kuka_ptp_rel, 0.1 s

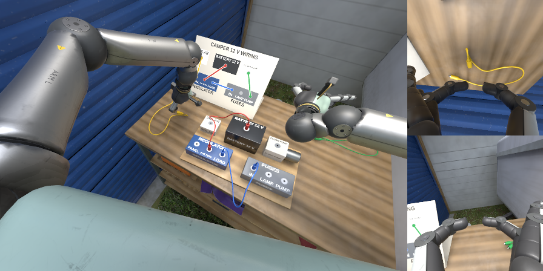R joints 83 52 -100 124 -30 -94 -137, 640 -257 296, 92 -36 -17, -37 -93 -4, 24, tips 0 -21 129, 23 101 131, 0 20 130, -23 102 129. L joints 96 23 -117 76 -75 -8 125, 643 258 95, 17 31 -94, -94 34 -6, 23, tips 0 22 129, 23 -102 129, 0 -19 131, -23 -101 131. Torso joints 802. Base. Head 13 56. Camera 125 16 676, 54 12 -83, 22 -98 0

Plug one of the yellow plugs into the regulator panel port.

R: GRIP(23.8)
L: PTP_REL {A1 -2.41, A2 -3.10, A3 -0.89, A4 -4.88, A5 -0.25, A6 -1.62, A7 3.00}
